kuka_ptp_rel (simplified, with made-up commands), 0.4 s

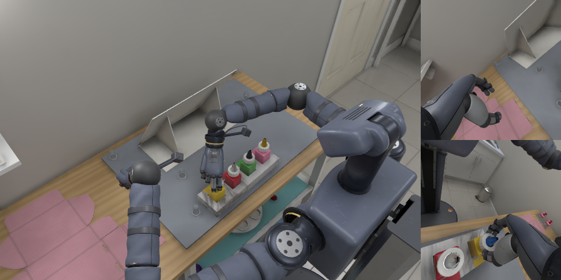R joints 88 8 -89 83 120 -72 -64, 422 104 992, 1 -1 -100, -68 73 -1, 34, tips 14 22 124, 24 70 125, 7 71 125, -10 41 62, -21 40 56. L joints 102 79 -82 117 81 -75 33, 494 348 1113, 1 0 -100, -100 10 -1, 48, tips 15 -15 125, 24 -78 126, 6 -78 125, -10 -41 66, -21 -39 59. Torso joints 696. Base. Camera -85 600 1985, 50 -45 -74, -67 -74 1

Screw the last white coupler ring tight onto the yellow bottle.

R: PTP_REL {A1 10.40, A2 6.87, A3 -12.00, A4 17.38, A5 -16.40, A6 26.42, A7 48.31}
R: GRIP(18.5)
R: SET_thumb({thumb_x 1.3, thumb_y 3.5, thumb_z -1.6})
R: SET_index({index_x -0.3, index_y -1.7, index_z -1.1})
R: SET_middle({middle_x -0.3, middle_y -2.5, middle_z -0.2})
R: SET_ring({ring_x 0.1, ring_y 0.5, ring_z -3.0})
R: SET_little({little_x 0.6, little_y 1.1, little_z -2.8})
L: PTP_REL {A1 -0.07, A2 -0.04, A3 -0.04, A4 0.02, A5 -0.08, A6 0.06, A7 0.06}
L: GRIP(47.5)
